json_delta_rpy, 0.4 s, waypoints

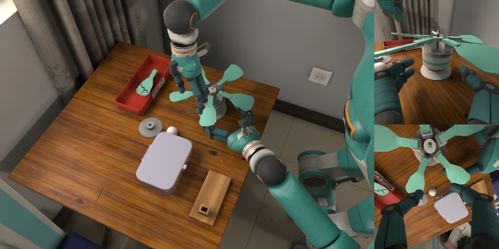R 535 -112 772, -5 9 -99, -68 73 10, 64, tips 0 -35 146, 12 34 147, -12 58 147. L 445 -124 679, 54 -83 -13, -84 -55 0, 90, tips 0 54 145, 12 -52 146, -12 -53 146. Base. Camera 460 446 1451, 9 -56 -82, -99 -9 -4

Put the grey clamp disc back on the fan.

{"right": {"position": {"x": 98.7, "y": 19.1, "z": -40.0}, "rotation": {"roll": -2.9, "pitch": -1.7, "yaw": -30.5}, "grip": 0.47, "thumb": {"thumb_x": 0.0, "thumb_y": -0.9, "thumb_z": -0.2}, "index": {"index_x": 0.0, "index_y": 0.9, "index_z": 0.4}, "middle": {"middle_x": 0.0, "middle_y": -11.2, "middle_z": -0.1}}, "left": {"position": {"x": 23.4, "y": -36.0, "z": 0.0}, "rotation": {"roll": 0.1, "pitch": 0.4, "yaw": 0.1}, "grip": 0.72, "thumb": {"thumb_x": 0.0, "thumb_y": 0.2, "thumb_z": 0.0}, "index": {"index_x": 0.0, "index_y": -0.4, "index_z": 0.0}, "middle": {"middle_x": 0.0, "middle_y": -0.6, "middle_z": -0.1}}, "base": {"forward": 0.0, "left": -0.1, "turn_left": 0.0}}
